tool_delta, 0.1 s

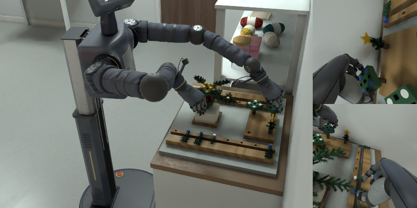R 131 912 1297, 15 96 22, 82 0 -58, 16, tips 15 25 124, 15 69 126, 6 43 73, -10 41 66, -21 39 59. L 489 988 1390, 37 91 17, -42 0 91, 33, tips 15 -13 124, 15 -79 126, 7 -44 69, -10 -40 62, -21 -40 55. Base. Camera 1100, -3 56 83, 100 5 0

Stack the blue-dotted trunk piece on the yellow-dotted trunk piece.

R476511545504501482499t500499500i500500500m500500501r500499500l500500500 L503514459503500506486t500488499i501512499m500500497r500500497l500500498 B500500500
